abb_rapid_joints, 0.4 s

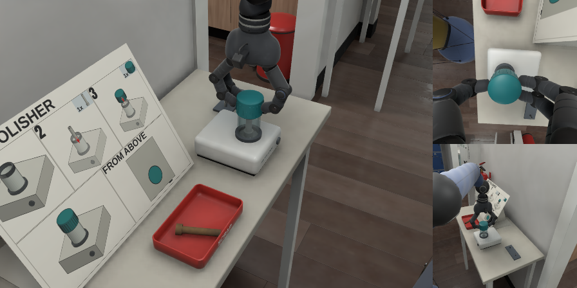R joints 127 13 -99 108 -77 34 164, 610 108 996, 0 1 -100, 92 39 0, 49, tips 0 -38 163, 15 33 161, -15 34 161. Torso joints 455. Camera -1 685 1566, 61 -48 -63, -62 -78 0
MoveAbsJ [127.3,12.7,-98.8,108.1,-77.3,34.1,163.9], vmax, fine, tool0;
g_MoveTo 49.2;
Set_thumb [0.0,-38.1,163.3];
Set_index [15.2,33.2,160.6];
Set_middle [-15.2,34.0,160.9];
Set_torso [455.2];

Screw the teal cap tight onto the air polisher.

MoveAbsJ [129.7,12.2,-101.8,108.2,-73.9,35.7,143.8], vmax, fine, tool0;
g_MoveTo 58.0;
Set_thumb [0.0,-44.3,171.5];
Set_index [15.2,38.8,166.0];
Set_middle [-15.2,36.4,167.2];
